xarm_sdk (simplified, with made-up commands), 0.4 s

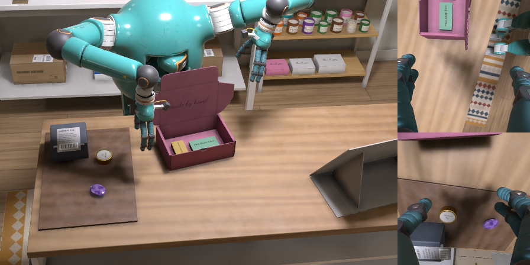R 518 -180 134, 1 -9 -100, 100 6 0, 90, tips 0 -54 146, 12 53 147, -12 52 147. L 401 219 269, 3 -35 -94, -100 -5 -1, 126, tips 0 75 145, 12 -74 147, -12 -74 147. Base. Camera 1855 -446 1373, -70 24 -67, 29 96 5
right.set_servo_cartesian([518.0, -179.7, 133.9, 179.8, 5.4, 93.5])
right.set_gripper_position(607)
right.move_thumb(0.0, -54.4, 145.6)
right.move_index(11.5, 53.1, 146.9)
right.move_middle(-11.5, 52.4, 146.6)
left.set_servo_cartesian([400.6, 218.7, 268.8, -179.3, -20.5, -87.2])
left.set_gripper_position(850)
left.move_thumb(0.0, 75.2, 145.3)
left.move_index(11.5, -74.0, 146.8)
left.move_middle(-11.5, -73.8, 146.6)
base.move(0.0, 0.0, 0.0)

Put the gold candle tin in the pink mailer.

right.set_servo_cartesian([481.1, -262.4, 118.2, 179.9, 1.0, 93.6])
right.set_gripper_position(609)
right.move_thumb(0.0, -54.5, 145.6)
right.move_index(11.5, 53.5, 146.9)
right.move_middle(-11.5, 52.7, 146.6)
left.set_servo_cartesian([400.4, 218.8, 268.5, -179.4, -20.5, -87.2])
left.move_thumb(0.0, 75.1, 145.4)
left.move_index(11.5, -73.5, 147.0)
left.move_middle(-11.5, -73.4, 146.7)
